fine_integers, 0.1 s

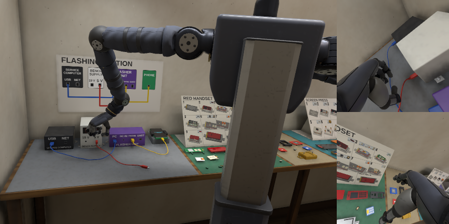R 492 -129 1115, 0 0 -100, 100 0 0, 96, tips 15 -12 123, 21 106 124, 4 106 125, -13 107 122, -28 104 102. L 212 632 887, 0 0 -100, 47 -88 0, 13, tips 17 -27 106, 18 -66 108, 6 -43 74, -10 -40 66, -21 -39 60. Base. Camera -783 142 1341, 95 15 -27, 18 -98 8
49228,-12882,111525,-22224,-22173,24,9600,1495,-1204,12306,2111,10564,12424,395,10632,12532,-1254,10668,12163,-2815,10435,10223,21210,63224,88691,30461,7651,47,1274,1749,-2711,10610,1761,-6637,10754,642,-4331,7425,-960,-4011,6581,-2127,-3871,5966,0,0,0

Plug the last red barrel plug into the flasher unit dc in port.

49235,-12871,111523,-22224,-22173,23,9600,1492,-1200,12307,2112,10562,12425,393,10631,12533,-1256,10666,12164,-2816,10434,10224,21195,62251,88076,29901,8349,574,1290,1740,-2691,10616,1762,-6624,10756,642,-4335,7440,-966,-4012,6540,-2065,-3861,5903,5,0,-5
